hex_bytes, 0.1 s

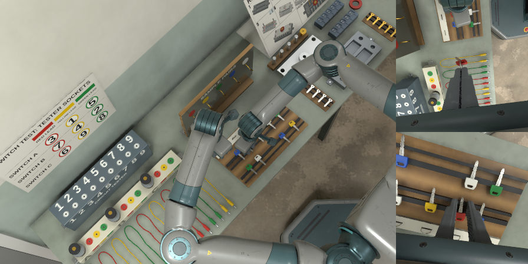R 52 1786 584, 0 100 0, -61 0 -79, 20. L -71 1488 476, 0 100 0, 71 0 -71, 1. Base. Camera 1813, -8 94 34, 100 8 0

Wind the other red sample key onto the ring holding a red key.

800800800800800800D83800800800800800800FFF800800800
